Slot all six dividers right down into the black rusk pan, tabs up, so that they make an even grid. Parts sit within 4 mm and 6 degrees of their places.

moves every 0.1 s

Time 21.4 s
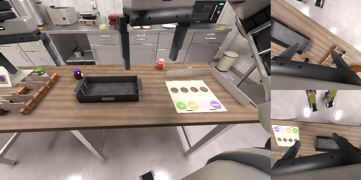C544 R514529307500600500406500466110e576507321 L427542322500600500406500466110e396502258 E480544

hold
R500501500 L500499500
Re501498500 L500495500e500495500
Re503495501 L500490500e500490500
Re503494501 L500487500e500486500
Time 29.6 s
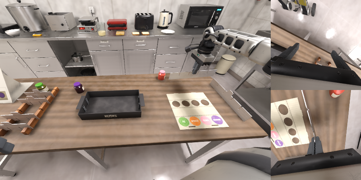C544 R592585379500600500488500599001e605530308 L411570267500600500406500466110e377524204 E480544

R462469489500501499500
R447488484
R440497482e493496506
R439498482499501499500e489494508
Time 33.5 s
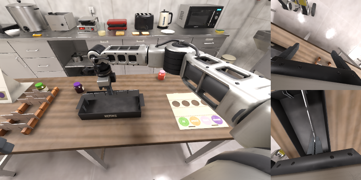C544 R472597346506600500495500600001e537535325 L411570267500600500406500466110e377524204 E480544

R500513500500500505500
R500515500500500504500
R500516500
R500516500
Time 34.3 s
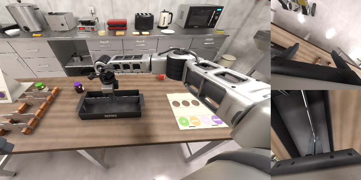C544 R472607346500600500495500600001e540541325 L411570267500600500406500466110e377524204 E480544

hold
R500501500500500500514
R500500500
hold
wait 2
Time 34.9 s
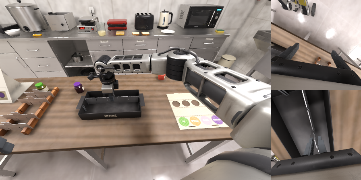C544 R472607346500600500495500600015e540541325 L411570267500600500406500466110e377524204 E480544

hold
R500490500
R501479500500500500505
R507466501500502500500
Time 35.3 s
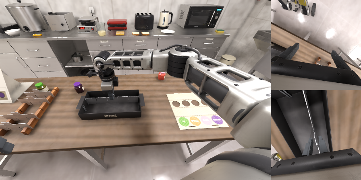C544 R472603346500600501495499600020e541539325 L411570267500600500406500466110e377524204 E480544

R516459502499505500500
R535469504499509500500
R553485506500514500504e551487504
R562493508500516500500e559493499
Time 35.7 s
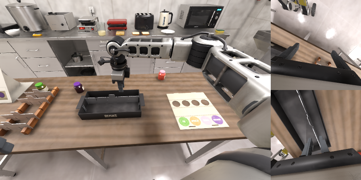C544 R490590348500600501512499599024e556531327 L411570267500600500406500466110e377524204 E480544

R563495508499516500500e558496494
R562496507499516499500
R562496507499517499504
R562495508500517500500
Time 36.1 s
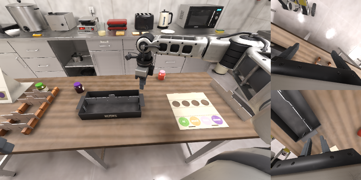C544 R518588351500600500536500593028e581530323 L411570267500600500406500466110e377524204 E480544

R562495508500516500500
R562496508500516500500
R562497507500516499504
R562499507499516499500
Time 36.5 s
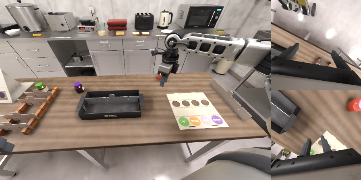C544 R545586354500600500558500582032e600530312 L411570267500600500406500466110e377524204 E480544

R562500508499516500500
R562501508500517500500
R562503508500517499503
R561505508500516499500
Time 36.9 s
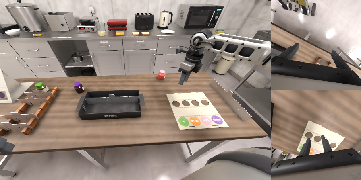C544 R572587358500600500576500565035e613530300 L411570267500600500406500466110e377524204 E480544

R561506508500516500500
R562507508500516500500
R562507508500516500500
R561507508500516499500
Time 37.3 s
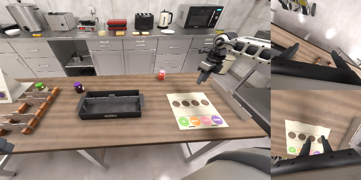C544 R596590361499600500588501547035e618530292 L411570267500600500406500466110e377524204 E480544

R561508508500517499503
R561508508501517500500
R561508507501516500500
R557507507500515499500e493500512
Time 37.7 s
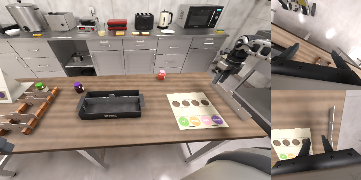C544 R626594364499600500598501520038e618531292 L411570267500600500406500466110e377524204 E480544

R550507507500513499500e489499518
R536504506500509499500e487501517
R522502504500506499500e489503513
R510501503e493502508
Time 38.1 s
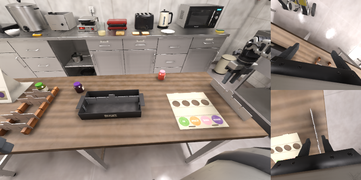C544 R640595366500600499600500507038e613531299 L411570267500600500406500466110e377524204 E480544

R504501502
R501500501
hold
hold
hold
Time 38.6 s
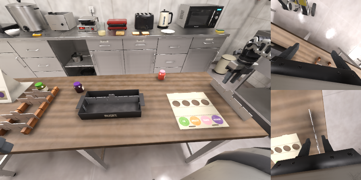C544 R641595366500600500600500507038e613531300 L411569267500600500406500466110e377524204 E480544

hold
R500505495500501500497
R500510489500501500488
R501515484
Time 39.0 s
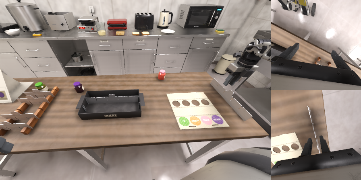C544 R641597363500600500600500507026e615532297 L411569267500600500406500466110e377524204 E480544

R500518482500500500492
R499520480500501501500
R499519480500501501496
R500515484
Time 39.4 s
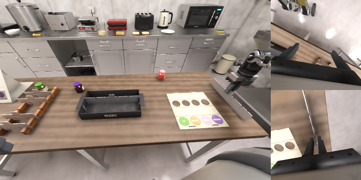C544 R641606354500600500600500506014e620532289 L411569267500600500406500466110e377524204 E480544

R500510489
R500505494
hold
hold
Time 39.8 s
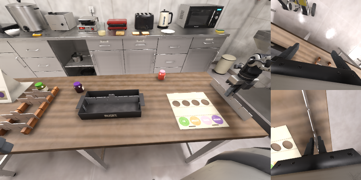C544 R641608352500600500600500506014e622532286 L411569267500600500406500466110e377524204 E480544

R500500500500500500486
hold
hold
hold
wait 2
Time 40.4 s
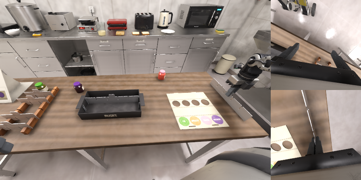C544 R641608352500600500600500506001e622532286 L411569267500600500406500466110e377524204 E480544

R500490501
R500478501
R500462500
R498451499
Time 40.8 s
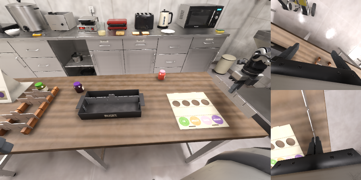C544 R641598352500600500600500506001e623530284 L411569267500600500406500466110e377524204 E480544

R490447498500498500500
R479451497500494500500
R461469495500489500500
R445488493499484500500
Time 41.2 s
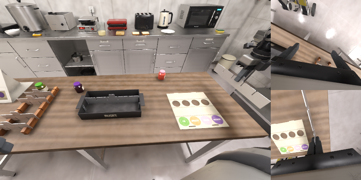C544 R631579351500600500599500515001e625529279 L411569267500600500406500466110e377524204 E480544

R437497492498482500500
R436499492499482500500
R436499492499482500500
R435499492499482500500
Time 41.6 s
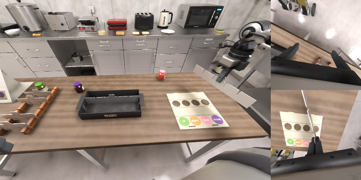C544 R604578348501600499591499541001e625529280 L411569267500600500406500466110e377524204 E480544

R435499492499482501500
R436499492499482501500
R436499492499482500500e485499528
R436499492499482500500e481498533
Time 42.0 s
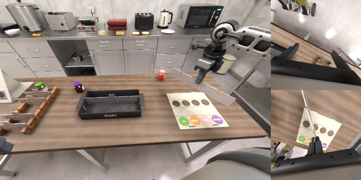C544 R576577345502600499577499564001e620529289 L411570267500600500406500466110e377524204 E480544

R437500492499482500500e477498535
R438500492499482500500e472500537
R437500492499482500500e467501538
R437500493499483500500e462501537
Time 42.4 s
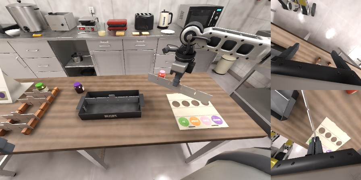C544 R548578342503600498557500582001e608529305 L411570267500600500406500466110e377524204 E480544

R438501492500483500500e458499535
R438502492500482500500e454499532
R437502493500482500500e449500530
R437502493500482500500e446500525
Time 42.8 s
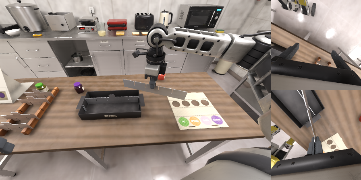C544 R524579339504600498536500593001e587529320 L411570267500600500406500466110e377524204 E480544

R438502492500482500500
R439502492500483500500
R442502493500484500500
R448501494500485500500
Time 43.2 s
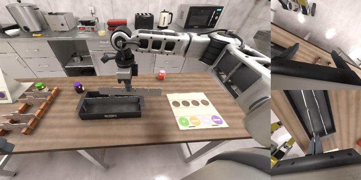C544 R494580335506600499507500600001e562529327 L411570267500600500406500466110e377524204 E480544

R462501496500489500500
R477500498500494500500
R490500499501497500500
R496500500
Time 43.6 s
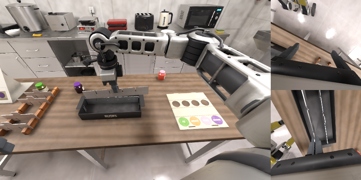C544 R482580334507600500496500600001e550529327 L411570267500600500406500466110e377524204 E480544

R499500500500500501500
hold
hold
hold
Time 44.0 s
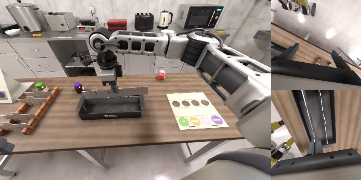C544 R482580334506600500495500600001e550529327 L411570267500600500406500466110e377524204 E480544

hold
R494506500
R487513500
R481519499
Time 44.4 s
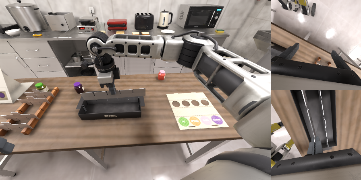C544 R478584334506600500496500600001e548531327 L411570267500600500406500466110e377524204 E480544

R480522498
R486519499
R494515500
R498512500
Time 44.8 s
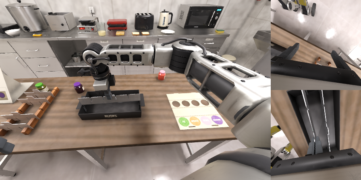C544 R473591333506600500496500600001e542535326 L411570267500600500406500466110e377524204 E480544

R498509500
R498507500
R497507499
R497507499
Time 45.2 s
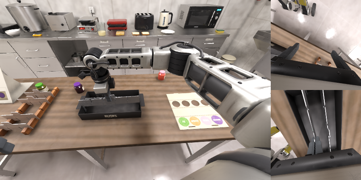C544 R472595333506600500496500600001e541536325 L411570267500600500406500466110e377524204 E480544

R498507500
R499509500500499502500
R500511500500500504500
R500513499500500504500
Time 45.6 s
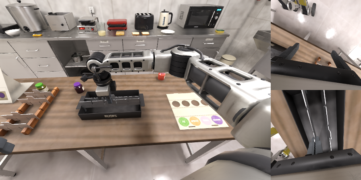C544 R473600333503600500496500600001e542539325 L411570267500600500406500466110e377524204 E480544

R500515500500500504500
R500517500
R499518500
R499512500
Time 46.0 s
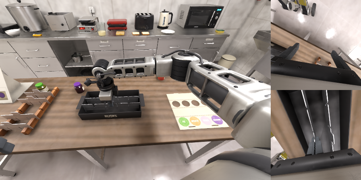C544 R473606334500600500495500600001e544542325 L411570267500600500406500466110e377524204 E480544

R499508499
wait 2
R500501500
hold
R500501500500500500514
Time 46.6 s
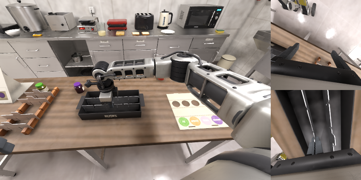C544 R473608333501600500495500600001e544543325 L411570267500600500406500466110e377524204 E480544

hold
R500500500
R500498500
hold
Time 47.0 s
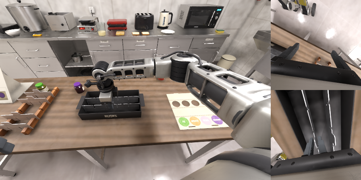C544 R473607333501600500495500600015e544543325 L411570267500600500406500466110e377524204 E480544

hold
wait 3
R500491500 L495504505500495500494
R501480500500500500504 L488507512500489500480
R505467499 L480512519500482500500
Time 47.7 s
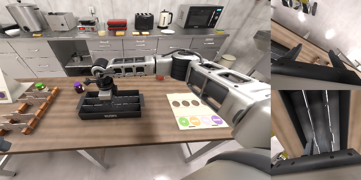C544 R473603333501600500495500600019e544541325 L409572269500600500409500458090e377524205 E480544

R512459498 L474515525500476500485
R530464495 L470517530500471500500
R548475491 L468519532500469501487
R557482489499500500500 L468519533500469501500e500495525
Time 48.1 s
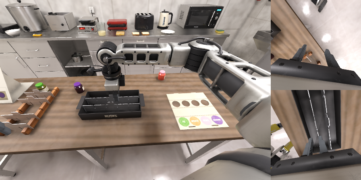C544 R486588331500600501495499600019e558534327 L396579282500600499433500425062e376524213 E480544

R558484489 L468519533501469500489
R558484489 L467518533501468500500
R558485489 L467519532500469501492
R559485489e557490478 L470518531501471501500
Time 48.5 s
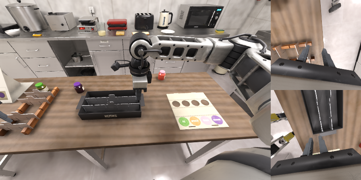C544 R511581326500600501495499600019e583531322 L382587296500600499475499403043e377524225 E480544

R559485489 L473516528501474501497
R558485488 L480511520501480501500
R557485489 L488507513501488500500
R554486489 L494503507501494500500
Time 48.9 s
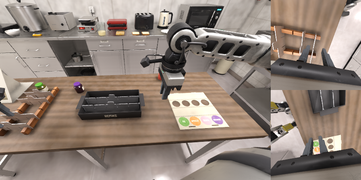C544 R536574321500600500495500600019e606528307 L373593305500600500504500400040e379525234 E480544

R548487491 L497501503
R535491494
R522495496 L500500501500500500500
R511497498
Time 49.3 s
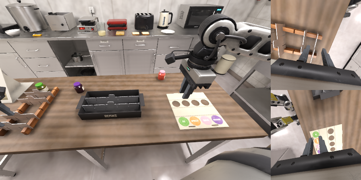C544 R551570318500600500495500600019e618528293 L372593306500600500507500400040e379526235 E480544

hold
hold
hold
L496507500500500500492
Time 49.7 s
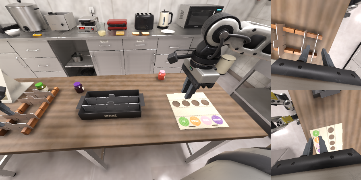C544 R552569318500600500495500600019e618527292 L372593306500600500507500400040e379526235 E480544

L491515500500500500480
L488522500
L486525500500501500494
L488522499
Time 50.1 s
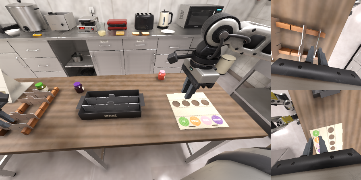C544 R552569318500600500495500600019e618527292 L368602306500600500506500400014e380529237 E480544

L491516500
L495508500
hold
hold
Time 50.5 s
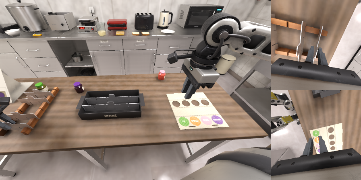C544 R552569318500600500495500600019e618527292 L365606306500600500506500400014e380531238 E480544

L500500500500500501486
hold
hold
hold
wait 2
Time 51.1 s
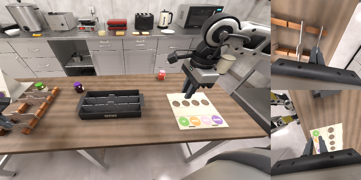C544 R552569318500600500495500600019e618527292 L365606306500600500506500400001e380531238 E480544

L500490500
L500477500
L500461500
L503451501500501500500e499480496
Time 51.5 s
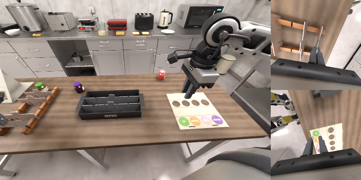C544 R552569318500600500495500600019e618527292 L365596306499600500506500400001e379528236 E480544

L513451505500507500500e501478498
L527458510500515500500
L542474517500523501500
R500500500 L552489521500528502500
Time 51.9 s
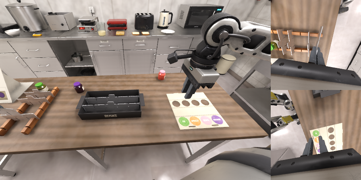C544 R552569318500600500495500600019e618527292 L376579310499600501485501401001e380520238 E480544

L557497523500530502500
L557498523500531502500
L557499523501531502500
L557499523501531501500e516495529
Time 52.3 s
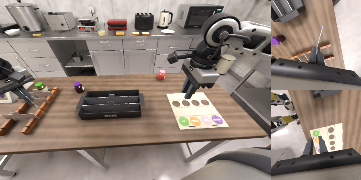C544 R552569318500600500495500600019e618527292 L401578320496600503442499419001e385519249 E480544

L558500523501531501500e519494530
L557501523502530501500
L557502523502530501500
L557503523502530500500
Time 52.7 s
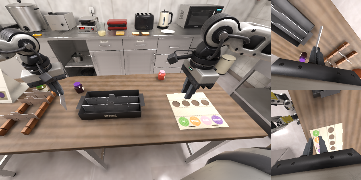C544 R552570318500600500495500600019e618528292 L426578330496600507411499454001e395518263 E480544

L554503521502529500500
L548503519502526500500
L535502514502519500500
L522501509501511500500
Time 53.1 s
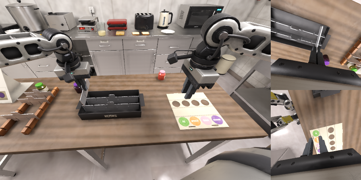C544 R552570318500600500495500600019e618528292 L445580337499600510401500488001e406519274 E480544

L510500504501505500500
L504500501500502500500
hold
hold
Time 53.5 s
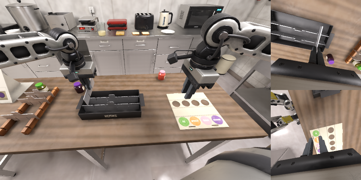C544 R552570318500600500495500600019e618528292 L450580339499599510400500495001e408520275 E480544

hold
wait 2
L500508500
L500517500
L501524499
